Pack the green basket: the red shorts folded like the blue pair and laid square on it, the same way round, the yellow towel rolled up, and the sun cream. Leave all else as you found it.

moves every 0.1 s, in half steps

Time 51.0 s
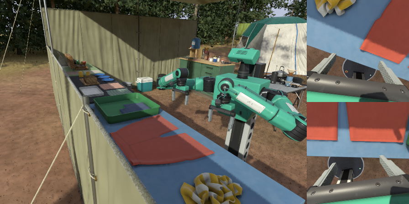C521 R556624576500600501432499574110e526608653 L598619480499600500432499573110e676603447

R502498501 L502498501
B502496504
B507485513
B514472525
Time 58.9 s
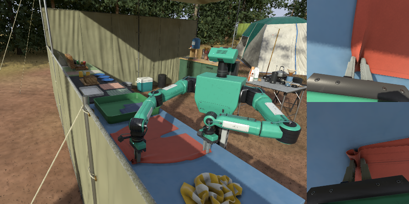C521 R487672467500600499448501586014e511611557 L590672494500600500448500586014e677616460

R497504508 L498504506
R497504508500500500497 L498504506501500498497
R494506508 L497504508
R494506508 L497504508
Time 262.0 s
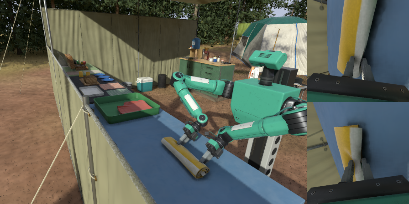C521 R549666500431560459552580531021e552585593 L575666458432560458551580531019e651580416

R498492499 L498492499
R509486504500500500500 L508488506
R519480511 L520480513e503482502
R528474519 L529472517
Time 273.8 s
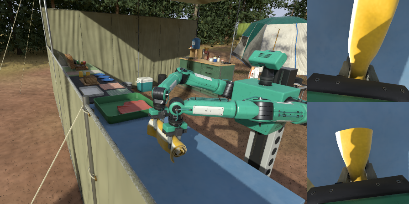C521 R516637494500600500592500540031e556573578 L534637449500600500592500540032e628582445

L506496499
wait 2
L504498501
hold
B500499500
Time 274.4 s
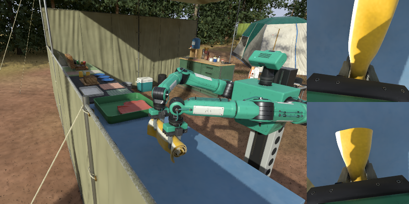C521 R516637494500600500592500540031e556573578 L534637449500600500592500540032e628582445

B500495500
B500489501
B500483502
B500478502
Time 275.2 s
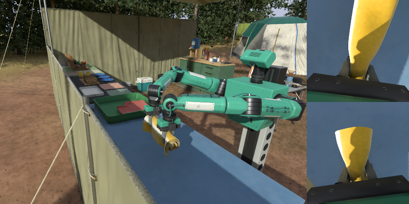C521 R507637508500600500591500541031e546573592 L527637462500600500591500541032e620582459

B500455504
B500450504
B499445505
B499443505
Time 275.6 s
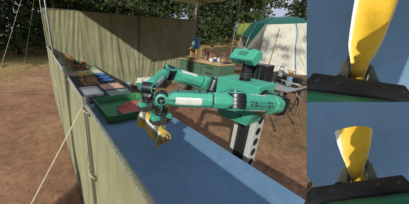C521 R497637523500600500591500542031e535573608 L516637478500600500591500542032e611582476

B500438505
B500437506
B499434506
B499431506
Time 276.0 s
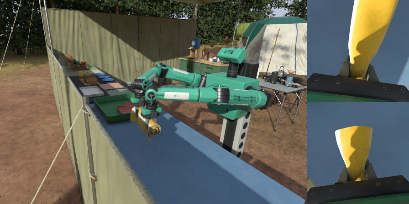C521 R483637543500600500590500543031e520574629 L503637499500600500590500544032e597582499

B500429506
B500428506
B499426507
B499427507
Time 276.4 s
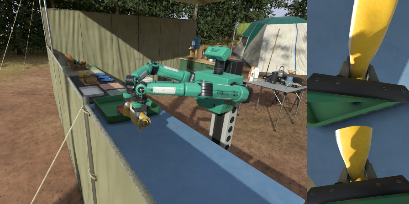C521 R466637566500600500589500545031e502574652 L488637522500600500589500546032e582582524

B500425506
B500426507
B499426507
B499428506
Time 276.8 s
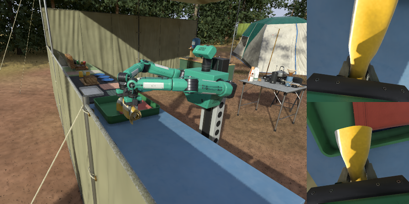C521 R449637589500600500588500547031e482574676 L471637546500600500588500547032e566582549

B500429506
B500431506
B499432506
B499435506
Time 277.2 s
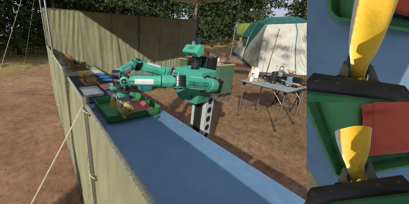C521 R432637611500600500587500548031e464573698 L455637567500600500587500549032e550582573

B500439506
B500440505
B500445505
B500448505
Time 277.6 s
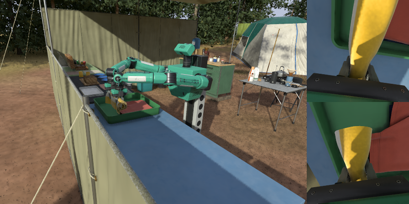C521 R418637629500600500587500550031e448573717 L442637586500600500586500550032e536582592

B499453504
B499456504
B500462504
B500467503
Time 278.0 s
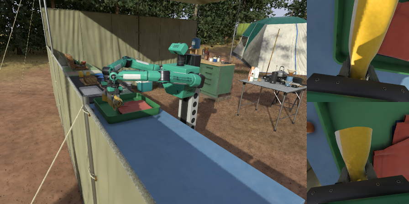C521 R408637641500600500586500551031e436573730 L433637598500600500586500551032e526582607

B500471502
B500476502
B500481502
B499487501
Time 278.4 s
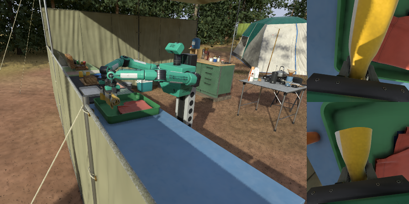C521 R401637649500600500586500552031e429573737 L425637607500600500585500552032e520582615

B499492501
hold
hold
hold
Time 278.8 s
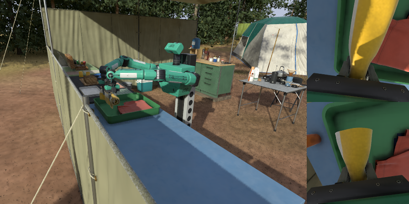C521 R400637650500600500586500552031e428573739 L425637608500600500585500552032e519582616

hold
hold
hold
hold
hold
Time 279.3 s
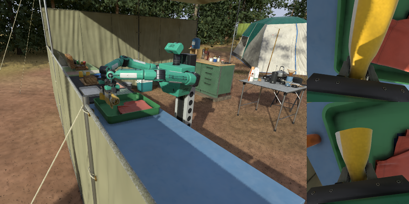C521 R400637650500600500586500552031e428573739 L425637608500600500585500552032e519582616

R505508503 L508508503
R508518506 L510520507
R512530508 L512530508
R513538509 L512538508
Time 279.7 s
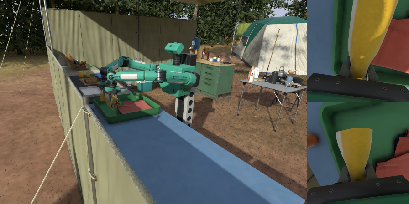C521 R401641651500600500586500552031e428575740 L426641609500600500585500552032e520583614

R511542509 L513542506
R510542507 L512544508
R508540506 L508540506
R508542506 L508542503e494522501
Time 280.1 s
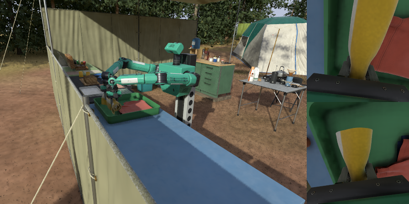C521 R403651653500600500586500552031e426579741 L427651610500600500585500552032e521587611

R507542504 L506542502
R506542502 L504542501
R499540497 L498540496
R490538493 L493538493
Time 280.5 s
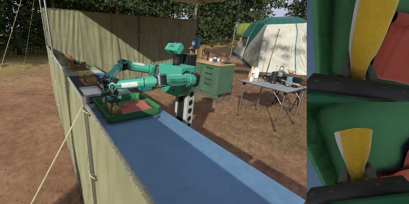C521 R403660653500600500586500552031e425584741 L427661610500600500585500552032e521592611

R483538489 L487536491
R482532488 L483534489
R485524490 L485524490
R490516493 L490516493
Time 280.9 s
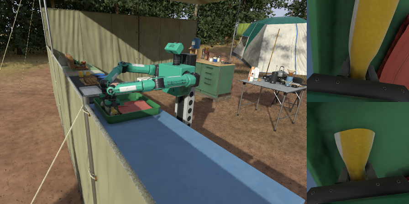C521 R399668650500600500586500552031e426589737 L423668608500600500585500552033e516599616

R497508498 L498506496
hold
hold
R500502500502500501513 L503500499500502500515
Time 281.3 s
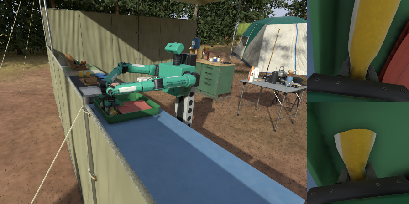C521 R398669650500600500586500552031e426590736 L423669607500600500585500552033e515600618

R499504502502500501528 L503500499500502500527
hold
hold
R504494501
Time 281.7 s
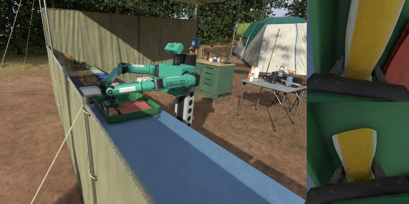C521 R398670650500600501586500552059e426590735 L422669607500600500586500552060e515601618

R504496501499500502514 L504498501500500500514
hold
R502498501500500500509 L503498502500500500509
hold
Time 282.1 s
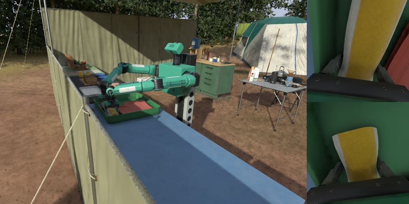C521 R398670650499600500586500552083e426590736 L422670607500600500586500551083e515601619

R503496499 L504496501
R503492499 L504492501
R503484499500500500503 L504486501500500500503
R502474501e505486496 L504474501
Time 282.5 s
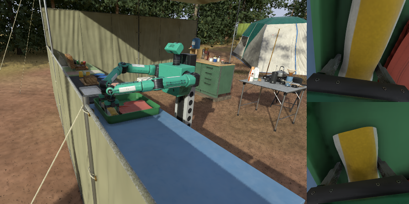C521 R398668650500600500586500552086e426590736 L422668607500600500586500551086e515600618

R502464501 L504464501
R504450501 L506450502
R504436501 L506438502e497468508
R503430502 L506430502
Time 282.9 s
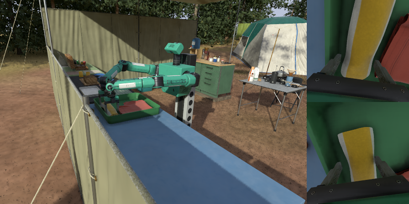C521 R398658650500600500586500552086e427584737 L423658607500600500586500552086e516594618

R503432502500500500505 L507430504500500500505
R503434502 L508432506
R504434501 L511436505
R506448502500500500497 L511450505500500500497
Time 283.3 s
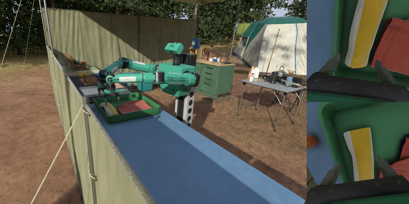C521 R398644650500600500586500552091e428577738 L424644608500600500586500552091e517586617

R506464502 L508464503
R503482502 L507482500
L504494501
hold
